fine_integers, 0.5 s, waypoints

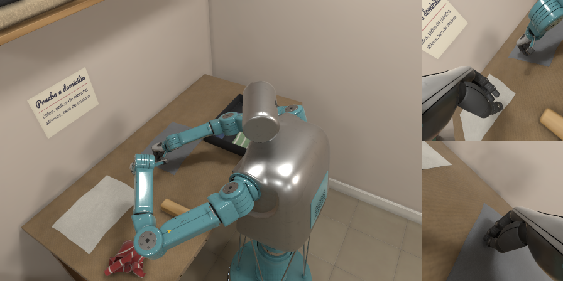R 682 -1 816, 10 -1 -99, 99 -10 10, 0, tips 14 45 123, 23 49 125, 4 50 125. L 521 253 1003, 0 0 -100, -97 26 0, 12, tips 15 -34 124, 21 -60 126, 4 -60 126. Base. Camera -237 784 2006, 43 -59 -68, -83 -55 -6
68208,-116,81615,22683,20560,1026,0,1363,4546,12307,2258,4937,12499,417,5042,12466,52069,25347,100270,19086,-24900,-38,1182,1519,-3354,12419,2119,-6041,12565,411,-6032,12558,0,0,0

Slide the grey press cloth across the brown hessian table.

68209,-116,81215,22676,20551,1034,25,1748,6137,11621,2001,3707,11984,405,4566,12201,52090,25332,100259,19085,-24898,-37,1210,1530,-3333,12424,2116,-5973,12524,410,-5965,12544,1,-3,0
